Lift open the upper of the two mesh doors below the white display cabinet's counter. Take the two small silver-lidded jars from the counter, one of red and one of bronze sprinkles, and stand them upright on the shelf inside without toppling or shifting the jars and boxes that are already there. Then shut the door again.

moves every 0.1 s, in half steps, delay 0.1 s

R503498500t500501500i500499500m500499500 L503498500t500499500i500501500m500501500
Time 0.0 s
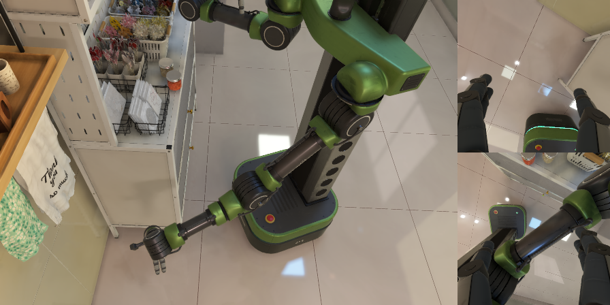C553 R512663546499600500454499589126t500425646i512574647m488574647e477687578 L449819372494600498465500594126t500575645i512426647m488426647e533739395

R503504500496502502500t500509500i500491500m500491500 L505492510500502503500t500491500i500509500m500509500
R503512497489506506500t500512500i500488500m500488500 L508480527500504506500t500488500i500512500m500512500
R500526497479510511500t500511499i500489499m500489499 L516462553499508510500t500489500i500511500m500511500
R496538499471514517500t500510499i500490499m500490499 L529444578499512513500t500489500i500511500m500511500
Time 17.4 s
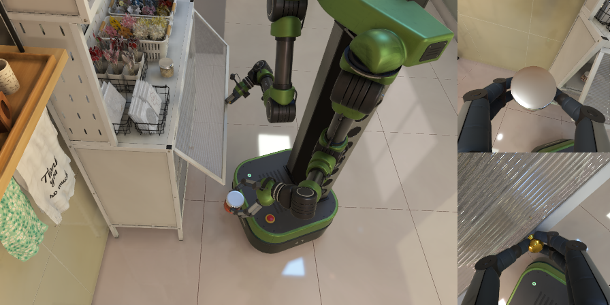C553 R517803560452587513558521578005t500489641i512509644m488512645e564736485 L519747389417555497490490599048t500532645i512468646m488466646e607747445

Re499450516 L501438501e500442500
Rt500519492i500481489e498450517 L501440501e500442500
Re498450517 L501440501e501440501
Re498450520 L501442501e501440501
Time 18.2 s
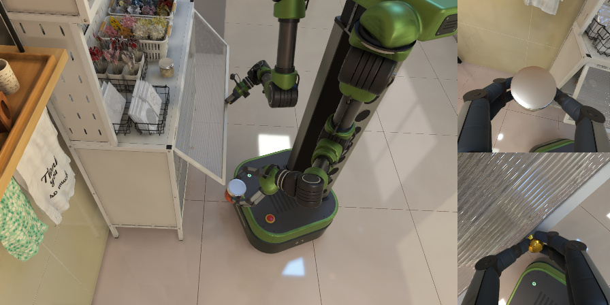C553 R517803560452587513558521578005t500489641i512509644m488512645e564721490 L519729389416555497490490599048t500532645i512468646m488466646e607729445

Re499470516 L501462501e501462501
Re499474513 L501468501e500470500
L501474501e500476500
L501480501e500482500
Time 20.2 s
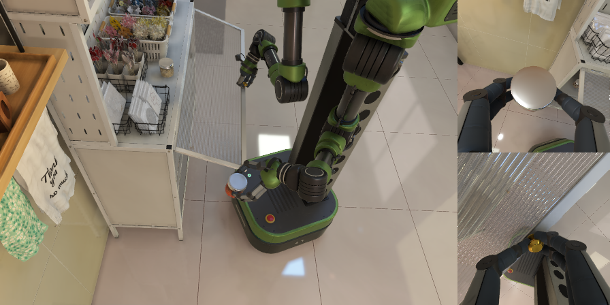C553 R535772560495600509569497572004t500489642i512509644m488512645e569709485 L519722389416555497490490599048t500532645i512468646m488466646e607720445

R516386504510518471500
R510400504509518476500
R506420503509516481500t500523487i500483491m500480490
R503438503508514486500
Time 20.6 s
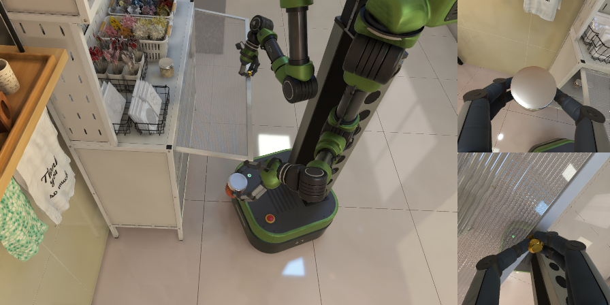C553 R538756560511599512573484567004t500489642i512508644m488511645e577708486 L519722389416555497490490599048t500532645i512468646m488466646e607720445

R503456503t500514493i500491495m500488495
Rt500497501i500506500m500503500
Rt500485504i500516502m500513502
Rt500483504i500518502m500515502
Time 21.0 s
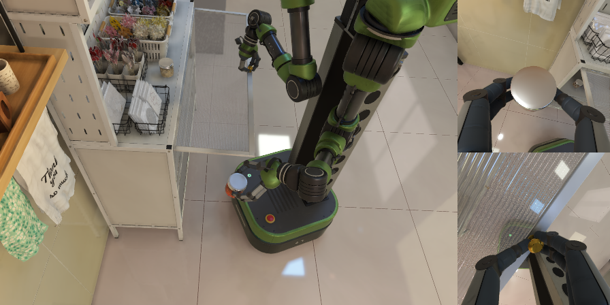C553 R538750560517598514574478563008t500487642i512511645m488513645e581709488 L519722389416555497490490599048t500532645i512468646m488466646e607720445

Rt500483503i500515501m500514501
R500498503i500506500m500506500
Rt500499500i500501500m500501500
hold
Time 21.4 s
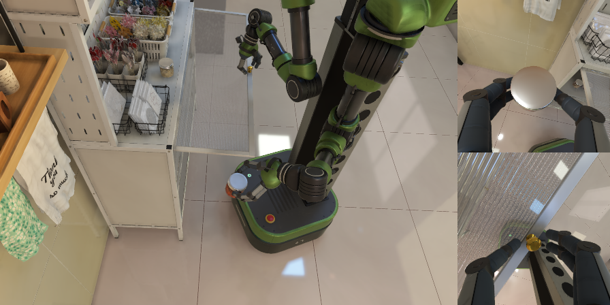C553 R539749561517597515575478562040t500470646i512527646m488527647e581709489 L519722389416555497490490599048t500532645i512468646m488466646e607719445

Rt500503500
R495490506503502503500
R488480513506504505500t500496500i500505500m500505500
R474470522509504508500t500487500i500513500m500513500
R460468531506504511500t500484500i500516500m500516500
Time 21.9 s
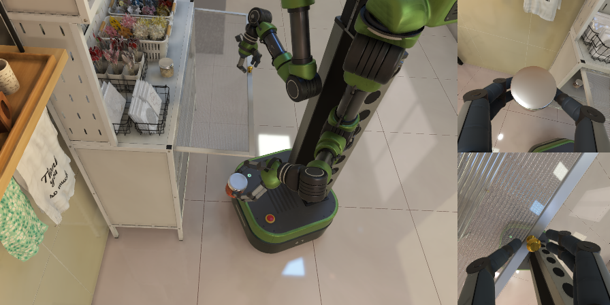C553 R537747562516597516576478561042t500470646i512529647m488529647e581709489 L519722389416555497490490599048t500532645i512468646m488466646e607720445

R436472537504500517500
R412480539499496521500i500507500
R389484531498486526500m500503500
R375484521500478530500
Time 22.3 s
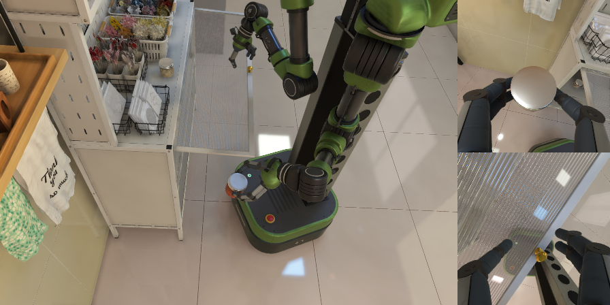C553 R528743567508598518578483561069t500456646i512543647m488542647e579713496 L519722389416555497490490599048t500532645i512468646m488466646e607720445

R369480504501472534500
R372476488503468535500
R377470474506466535500
R384466464509464535500
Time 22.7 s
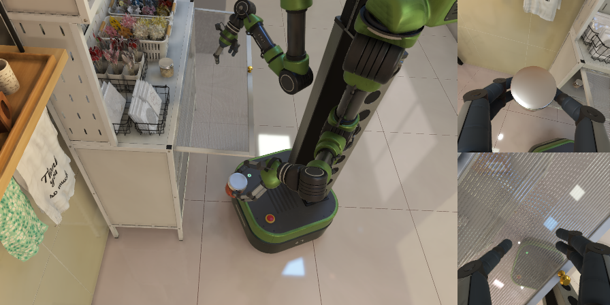C553 R507741568489598518570494571070t500456646i512543647m488543647e578717508 L519722390416555497490490599048t500532645i512468646m488466646e607720445

R391462456510462536500
R396458450510462536500
R400456446511462535500
R404454442511464535500
